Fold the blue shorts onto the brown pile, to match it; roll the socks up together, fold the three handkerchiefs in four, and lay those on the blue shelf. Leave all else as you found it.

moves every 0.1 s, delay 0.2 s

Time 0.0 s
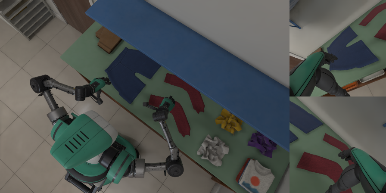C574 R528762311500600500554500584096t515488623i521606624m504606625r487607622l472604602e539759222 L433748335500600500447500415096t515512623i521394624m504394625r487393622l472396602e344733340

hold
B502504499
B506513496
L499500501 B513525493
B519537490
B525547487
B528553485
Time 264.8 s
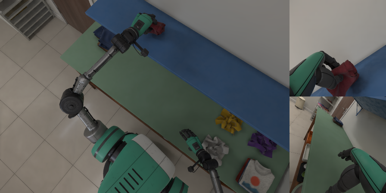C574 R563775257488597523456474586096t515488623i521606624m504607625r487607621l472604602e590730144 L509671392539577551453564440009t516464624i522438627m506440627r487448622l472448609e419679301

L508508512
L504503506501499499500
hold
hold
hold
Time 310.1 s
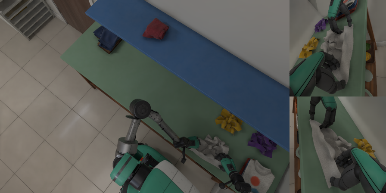C574 R622798222499600507483493598039t515520624i521574625m504574625r487575621l472577609e615730116 L577799251504600501400504500038t516479624i521426625m504426625r487425621l472423609e492711297

R501503493511502502500 Lt502496499
R500504493511502502500 L501503499499500500500t501496499
R499505492511501503500t500490501
R497505491510500503500t501489501 L502502500
R495506489506500502500t502487501 L502502500500499501500t501497500
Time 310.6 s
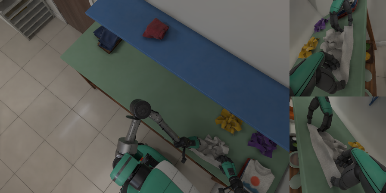C574 R622797221498597523486477596037t513522624i521574626m504574625r487575621l472577609e610728111 L577799251503600500400503501038t516479624i521426625m504426625r487425621l472423609e492710297

R492507489t504485501 L502502500t501497500
R490507489497501500500t506483501 Lt501497500
R489507491493500500500t507481502 L502502500500500500500t501497500
R491507494491500500500t509480502
R493506498489500500500t510479502 Lt501497500
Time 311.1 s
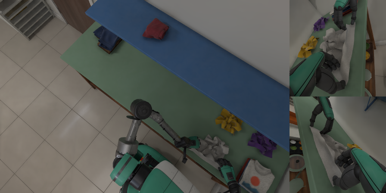C574 R619797217498596528486472595034t510526623i521574626m504574625r487575621l472577609e605727106 L577799251501600500400501500039t516480624i521426625m504426625r487425621l472423609e493710296

R495506499488500500500t511479502 L501502500500500500500t500497500
R496506500488500500500t512479501
R498506500490501500500t511482501 Li499500500m500499501
R498505500491501499500t510484500 L501502500500500500500t500498500
R499504499493501499500t508488500
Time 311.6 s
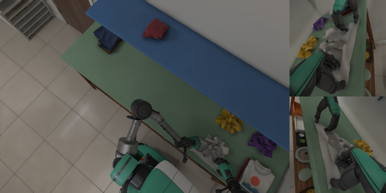C574 R617798216499600509485491598043t515516625i521574626m504574625r487575621l472577609e609725110 L577799251501600500400501500039t516480625i521426625m504426625r487425621l472423609e493709296

R499504499495500500500t505492500
Rt501500500
Rt496507500 Li501500500m500498500
Rt495510500 Lt499498499
Rt494512500 L501503500m500497500
